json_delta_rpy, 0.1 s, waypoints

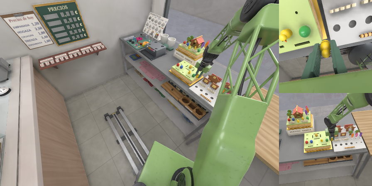R 881 93 101, -1 -1 -100, -45 -89 1, 23. Camera 6 230 761, 54 29 -79, 47 -88 0

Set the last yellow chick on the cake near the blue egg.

{"arm": {"position": {"x": 29.7, "y": 52.0, "z": -4.3}, "rotation": {"roll": 0.4, "pitch": -0.3, "yaw": -0.5}, "grip": 0.20}}
